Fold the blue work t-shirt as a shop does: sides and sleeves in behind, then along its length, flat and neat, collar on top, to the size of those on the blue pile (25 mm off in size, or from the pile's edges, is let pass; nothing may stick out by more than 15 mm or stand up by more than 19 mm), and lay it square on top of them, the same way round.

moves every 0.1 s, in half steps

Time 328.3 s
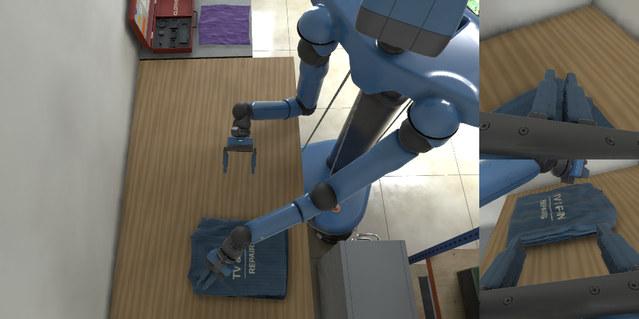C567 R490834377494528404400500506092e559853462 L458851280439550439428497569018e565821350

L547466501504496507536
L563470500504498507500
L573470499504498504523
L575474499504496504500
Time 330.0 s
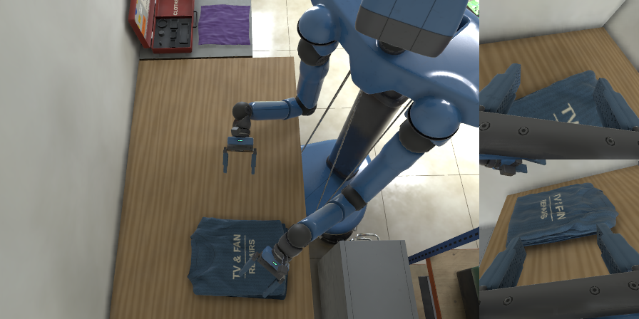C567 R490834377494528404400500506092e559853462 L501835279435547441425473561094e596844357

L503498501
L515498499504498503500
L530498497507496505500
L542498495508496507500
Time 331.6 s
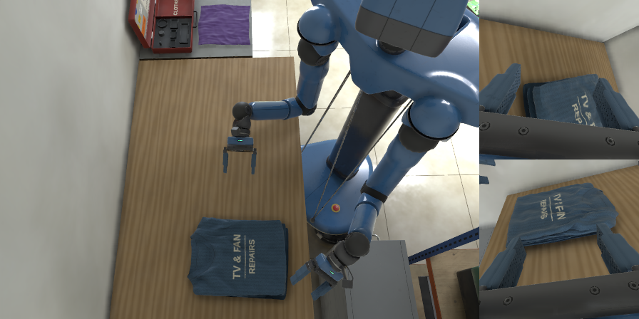C567 R490834377494528404400500506092e559853462 L543833275429547447430440540094e618851364

L536498496507496505500
L519498497
hold
L500500500
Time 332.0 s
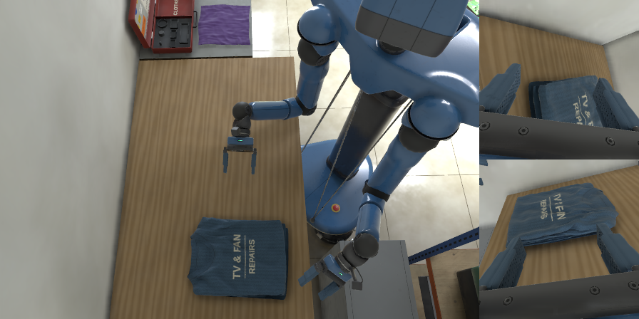C567 R490834377494528404400500506092e559853462 L548832275429547447431437537094e619851364

hold
hold
hold
hold
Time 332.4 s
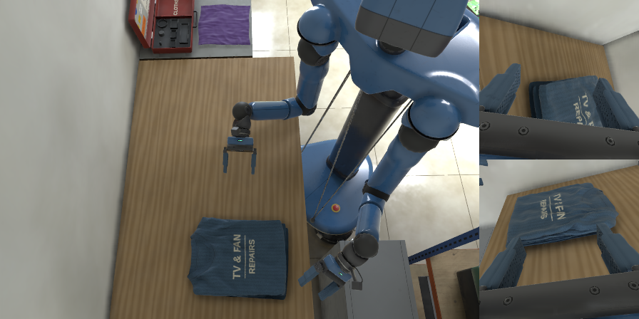C567 R490834377494528404400500506092e559853462 L548832275429547447431437537094e619851364

hold
hold
hold
hold
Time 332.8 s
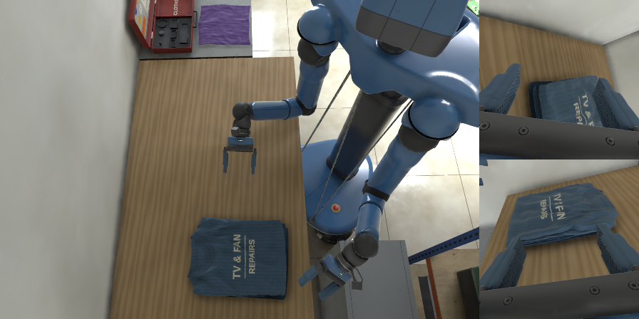C567 R490834377494528404400500506092e559853462 L548832275429547447431437537094e619851364

done
